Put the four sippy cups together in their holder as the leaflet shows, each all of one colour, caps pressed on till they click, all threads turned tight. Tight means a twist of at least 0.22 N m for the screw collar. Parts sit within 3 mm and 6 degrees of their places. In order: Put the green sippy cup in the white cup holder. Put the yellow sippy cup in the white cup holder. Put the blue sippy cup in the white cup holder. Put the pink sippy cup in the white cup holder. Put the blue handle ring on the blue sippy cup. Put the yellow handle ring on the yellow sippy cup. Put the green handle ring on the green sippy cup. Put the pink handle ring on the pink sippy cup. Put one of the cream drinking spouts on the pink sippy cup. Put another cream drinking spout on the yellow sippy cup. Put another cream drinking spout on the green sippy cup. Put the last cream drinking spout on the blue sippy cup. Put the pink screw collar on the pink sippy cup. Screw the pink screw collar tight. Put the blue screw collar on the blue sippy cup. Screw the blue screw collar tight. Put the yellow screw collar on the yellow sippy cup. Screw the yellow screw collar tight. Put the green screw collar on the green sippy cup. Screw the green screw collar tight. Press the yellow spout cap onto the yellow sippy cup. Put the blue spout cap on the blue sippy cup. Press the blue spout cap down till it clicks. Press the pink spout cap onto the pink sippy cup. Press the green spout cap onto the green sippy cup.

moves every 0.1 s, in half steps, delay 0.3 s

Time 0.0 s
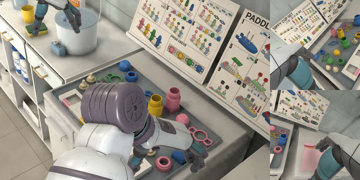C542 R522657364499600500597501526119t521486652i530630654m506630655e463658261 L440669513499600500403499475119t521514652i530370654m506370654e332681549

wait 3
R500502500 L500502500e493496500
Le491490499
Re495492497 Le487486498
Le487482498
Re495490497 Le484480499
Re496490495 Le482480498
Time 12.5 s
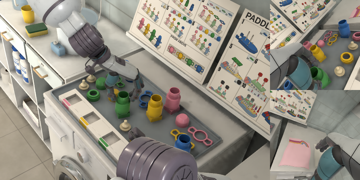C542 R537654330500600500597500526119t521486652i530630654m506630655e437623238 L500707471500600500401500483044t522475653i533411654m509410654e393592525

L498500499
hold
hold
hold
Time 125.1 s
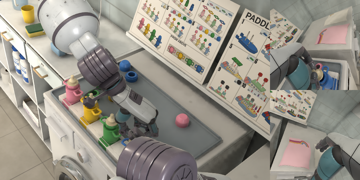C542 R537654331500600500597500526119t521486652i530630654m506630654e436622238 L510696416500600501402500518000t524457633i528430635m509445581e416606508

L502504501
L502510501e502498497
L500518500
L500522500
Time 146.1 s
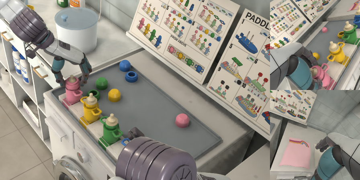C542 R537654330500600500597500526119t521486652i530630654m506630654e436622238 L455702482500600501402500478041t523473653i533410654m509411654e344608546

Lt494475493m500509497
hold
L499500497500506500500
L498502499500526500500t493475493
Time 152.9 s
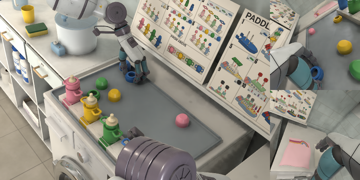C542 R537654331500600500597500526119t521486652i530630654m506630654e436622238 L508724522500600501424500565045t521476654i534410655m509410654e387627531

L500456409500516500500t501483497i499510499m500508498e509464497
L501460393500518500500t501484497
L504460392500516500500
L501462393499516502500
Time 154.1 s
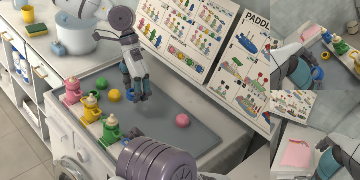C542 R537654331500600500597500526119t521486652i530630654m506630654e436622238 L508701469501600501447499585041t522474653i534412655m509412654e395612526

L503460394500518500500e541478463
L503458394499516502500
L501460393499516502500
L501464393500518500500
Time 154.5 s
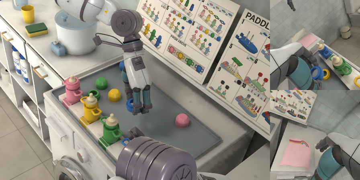C542 R537654331500600500597500526119t521486652i530630654m506630654e436622238 L509693447500600501458499591041t522474653i534412655m509412654e403607520

L502470396498518499500
L501504415498514499500
L502540439499510502500
L503562471
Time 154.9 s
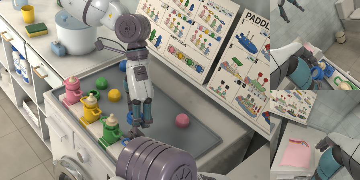C542 R537654331500600500597500526119t521486652i530630654m506630654e436622238 L509685425500600501469499595041t522474653i534412655m509412654e412602511

L502558489
L500536500
hold
L499498502499500497500
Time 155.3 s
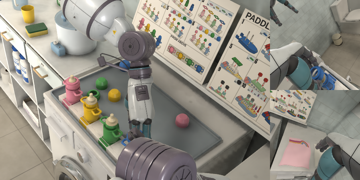C542 R537654330500600500597500525119t521486652i530630654m506630654e436622238 L509693414499600501475499597041t522474653i534412655m509412654e419606504

hold
hold
L502510501499500502500
L503520502
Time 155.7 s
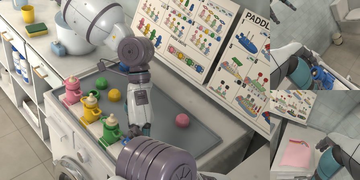C542 R537653331500600500597500526119t521486652i530630654m506630654e436622238 L509696415500600500475500597041t522474653i534412655m509412654e419608504

L502526504499500502500
L502522501499504502500
L500512500500528500500
L500506500500556500500
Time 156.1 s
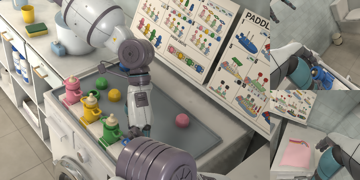C542 R537654331500600500597500525119t521486652i530630654m506630654e436622238 L509698415499600500475500597041t522474653i534412655m509412654e420610504

L500508500502586501500
L501508498503606502500
L499508497503616502500
L499508497503618502500e570512371
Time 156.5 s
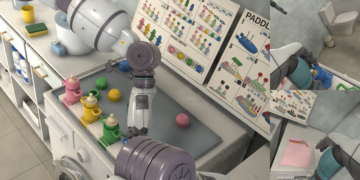C542 R537653331500600500597500525119t521486652i530630654m506630654e436622238 L509700415500600499500501600041t522474653i534412655m509412654e422616501

L498508499506620502500
L498508499506620502500
L498508499506618502500
L498508499506618502500
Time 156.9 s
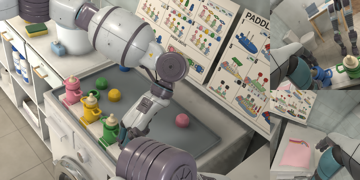C542 R537654331500600500597500525119t521486652i530630654m506630654e436622238 L509700415500600499579500561041t522474653i534412655m509412654e437621475

L498508499507620500500
L498508499507620500500e511462457
L500508500507618500500e503452481
L500506500506618499500e499448502
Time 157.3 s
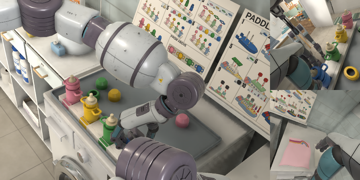C542 R537654330500600500597500526119t521486652i530630654m506630654e436622238 L509700415500600500599500483041t522474653i534412655m509413653e443619458

L499508502504618501500
L499508502503620499500
L499508502503620499500
L499506502503618499500e473442559
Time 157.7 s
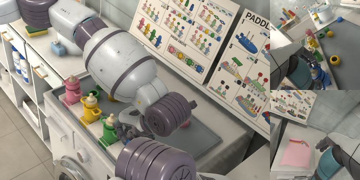C542 R537654330500600500597500526119t521486652i530630654m506630654e436622238 L509700415501600501563500422041t522474653i534412655m509413653e443611457

L499506502502618501500e467462576
L502508501500618500500e458482597
L501508503500620500500t499483497i499509498m500506499e451486604
L499506502499620497500e445482602
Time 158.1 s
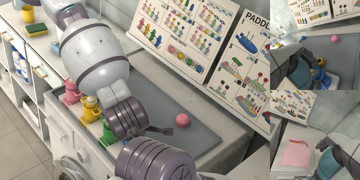C542 R537654331500600500597500526119t521486652i530630654m506630654e436622238 L509701415501600501485502401041t522474653i534412655m509412653e440600466

L499506502499618497500
L499506502498616499500
L501506503500606500500e446488575
L501506503498588499500
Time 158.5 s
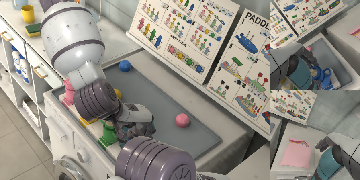C542 R537653331500600500597500526119t521486652i530630654m506630654e436622238 L509701415501600501417501445041t521474653i534412655m509412654e431595484

L502506501497552498500
L502506501496520499500
L502506501497504501500
Lt502483497m500507498
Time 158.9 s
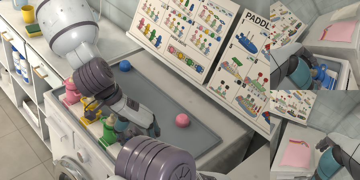C542 R537653331500600500597500526119t521486652i530630654m506630654e436622238 L509701415501600501400501509041t520474653i534412655m509412654e421592498

hold
Lt502487498i499507498m500505499
L499504502t500496500i500502500m500502500
Lt499500500i500499500m500499500
Lt500501500
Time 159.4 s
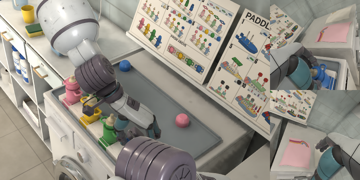C542 R537653331500600500597500526119t521486652i530630654m506630654e436622238 L509701415501600499401501513041t520474653i534412655m509412654e420592500

L500504500i500499500m500499500
Lt500501500i500499500m500499500
L500500500500496500500t500503500i500497500m500497500
L502500501500472500500t501507500i500492500m500493500
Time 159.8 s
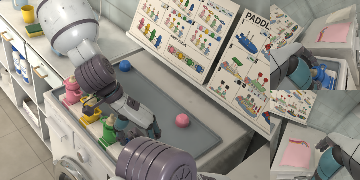C542 R537654331500600500597500525119t521486652i530630654m506630654e436622238 L509701415501600499401501513045t520476653i534411655m509410654e419592500

L500500500499444502500t501505500i500494500e522508474
L501502498499414502500t501502500
L499502497499394502500e553512427
L499502497502384501500
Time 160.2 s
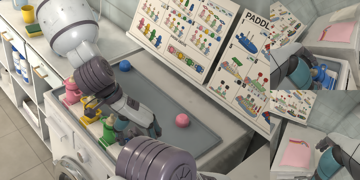C542 R537653331500600500597500526119t521486652i530630654m506630654e436622238 L509701415501600499400501501055t520480653i534405655m509405654e420593499

L501500498502382501500
L501500498502382501500
L498502499502382504500e550538406
L499500497502382504500
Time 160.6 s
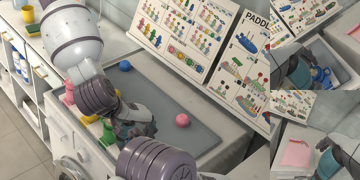C542 R537654331500600500597500525119t521486652i530630654m506630654e436622238 L509701415501600498425499434057t521481653i534404655m509403654e429596488

L499498497502382504500
L498502499502382504500
L498502499499382504500e523540436
L500502500499382504500e517526444
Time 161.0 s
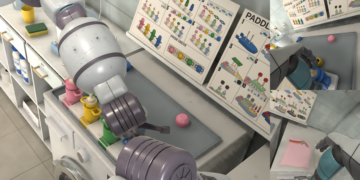C542 R537653331500600500597500526119t521486652i530630654m506630654e436622238 L509701415502600498499498400057t521481653i534403655m509403654e438603471

L502498501499382502500
L500502500499382502500
L500500500499382502500
L501500503498382503500
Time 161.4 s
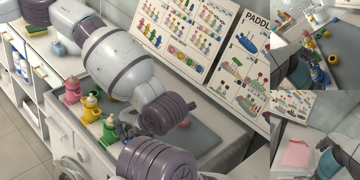C542 R537653331500600500597500525119t521486652i530630654m506630654e436622238 L509701415501600500573499431057t521481653i534403655m509403654e443611459

L501502503496382502500e480524556
L501498503496380499500
L500496500496380499500
L499498502494382501500e448518619
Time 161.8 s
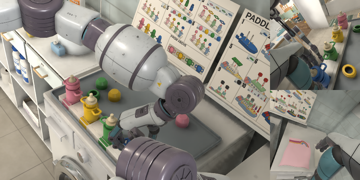C542 R537654330500600500597500526119t521486652i530630654m506630654e436622238 L509701415501600501600499507057t521481653i534403655m509403654e443620460

L499498502494382498500
L501498503494382498500
L499494502494384498500
L497496501494396498500
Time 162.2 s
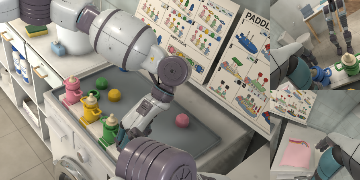C542 R537654331500600500597500526119t521486652i530630654m506630654e436622238 L509701415500600502562498578057t521481653i534403655m509403654e436622478

L498496499495414497500
L499496497495448497500
L501498498495478497500
hold
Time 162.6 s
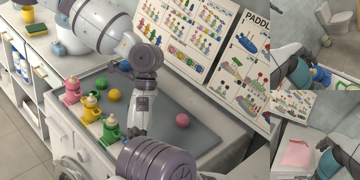C542 R537653331500600500597500526119t521486652i530630654m506630654e436622238 L509701415499600502491498600057t521481653i534403655m509403654e423618500

hold
Lt500497500i499503499m500501500
L500500500t500494500i499506499m500505500
Lt500491500i500509500m500508500
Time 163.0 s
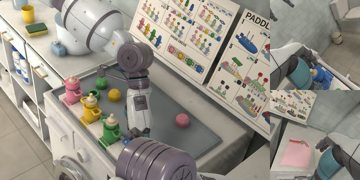C542 R537654330500600500597500525119t521486652i530630654m506630654e436622238 L509701415500600501475499597057t521481653i534403655m509403654e419615505

L500502500500504500500t500489500i500510500m500510500
L500502500500526500500t500494500i500502500m500511500
L500502500502552501500t501493499i499503499m500501499
L500506500502580501500t501483496i499507498m500504497
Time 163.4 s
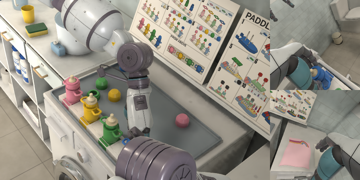C542 R537653331500600500597500526119t521486652i530630654m506630654e436622238 L509701415500600500476500597043t521474653i534410655m509410654e419615505

L501506498502600501500t502475493i499511497m500508496
L501504498503610502500t501477494i499512498m500510497
L499504497503612502500t501476494i499515497m500512497e569506380
L499504497506612502500
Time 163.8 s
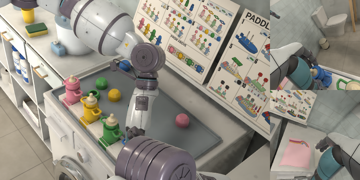C542 R537653331500600500597500525119t521486652i530630654m506630654e436622238 L509701415501600500516500599042t522472653i534410654m509411654e423621499

L499504497506612502500
L499504497506612502500
L500504500506612502500
L498504499507610500500
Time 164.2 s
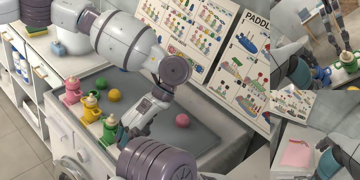C542 R537654330500600500597500525119t521486652i530630654m506630654e436622238 L509701415501600499581500559040t522472653i534411654m509411654e436624478

L498504499507610500500
L498504499506612499500e510454466
L500504500506612499500e505430477
L500504500506612499500
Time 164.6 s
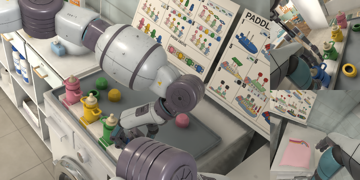C542 R537654330500600500597500526119t521486652i530630654m506630654e436622238 L509701415500600499599499486040t522472653i535411654m509411654e442622461

L500504500504612501500
L501504503503610499500e487444530
L501504503503610499500e481452547
L501504503501610498500
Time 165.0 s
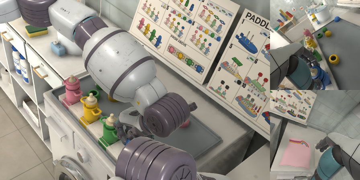C542 R537654330500600500597500526119t521486652i530630654m506630654e436622238 L509701415500600500560500420040t522472653i535411654m509411654e443610457

L499504502501612498500
L501504503501612498500e463470581
L502504501500610500500
L502504501498610499500
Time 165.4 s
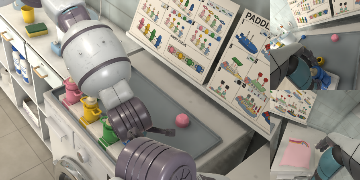C542 R537654330500600500597500526119t521486652i530630654m506630654e436622238 L509701415500600501487501401040t521472653i534411654m509411654e440601465

L502504501498610499500
L501504503498612499500
L501504503498608499500e444486581
L501502503497590498500
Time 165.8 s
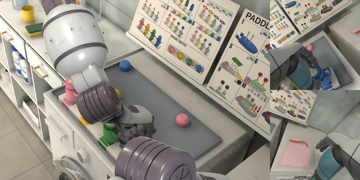C542 R537654331500600500597500526119t521486652i530630654m506630654e436622238 L509702415499600501421500439040t521472653i534411654m509411654e432595481

L501502498497566498500
L501504498497538498500
L501502496t492475494m501507498
Lt489475493
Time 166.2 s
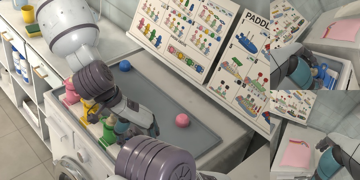C542 R537653331500600500597500526119t521486652i530630654m506630654e436621238 L509702416500600502400500502040t528473653i534411654m508414654e422591496

hold
Lt494482496i499511498m501505498
Lt497494499i500504499m500502499
L501500496t500501500i501500500m500500499
Li500499500m500499500
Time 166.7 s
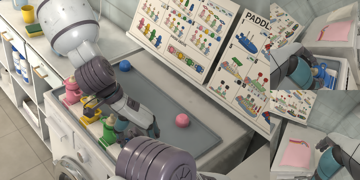C542 R537653331500600500597500526119t521486652i530630654m506630654e436621238 L509702416500600501401500511039t530472653i533410654m508414654e420591499

L501500496500504500500t499501500
Li500499500m500499500
L500496500500500500500t499502500i500497500m500497500
L502476511500490500500t496507500i500493500m501490500
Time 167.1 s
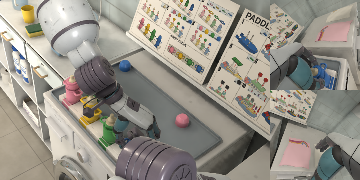C542 R537654330500600500597500525119t521486652i530630654m506630654e436621238 L509702415500600501401500512043t531474653i534409654m508413653e420591499

L504456527500476500500t493511500i500491500m501485500
L508456560498446499500t493509500i500493500m501489501e485472509
L512476591498416499500t495504500i500497500m501495501
L515498598500398500500t497501500
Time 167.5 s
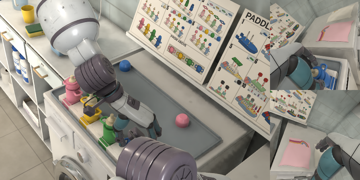C542 R537654331500600500597500525119t521486652i530630654m506630654e436621238 L510699416500600501400500508053t529479653i534404655m508406654e420590499

L514518584499392502500m500501500e533518464
L511542560502392501500t499500500e552532443
L510560540502392501500e562546428
L504578519503394502500
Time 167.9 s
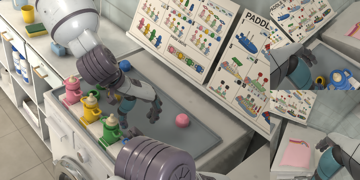C542 R537653331500600500597500525119t521486652i530630654m506630654e436622238 L512695435500600499418500443066t522485653i534399655m509398655e420589498

L504582508503398502500
L499582502503414502500
L500564500502434501500
L500534500503464499500
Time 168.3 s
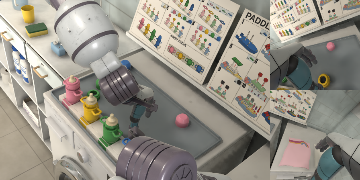C542 R537653330500600500597500525119t521486652i530630654m506630654e436622238 L513707441501600499469499405066t522485653i534399655m509399655e429597488

L498512499502486501500
hold
L498500499
hold
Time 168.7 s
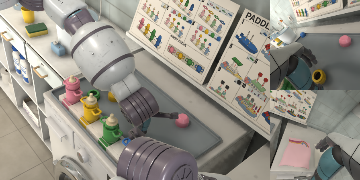C542 R537654331500600500597500526119t521486652i530630654m506630654e436622238 L513717441501600500508500400066t522485653i534399655m509399655e436610478

hold
L502502501
hold
hold
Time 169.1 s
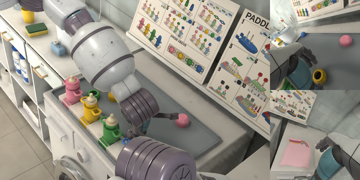C542 R537654331500600500597500526119t521486652i530630654m506630654e436622238 L513717441500600500508500400066t522485653i534399655m509399655e436611477

hold
L500522500t500496500i500504500m500504500
L498540499t500493500i500507500m500507500
L497538501t500490500i500510500m500510500
L500518500t500489500i500510500m500510500
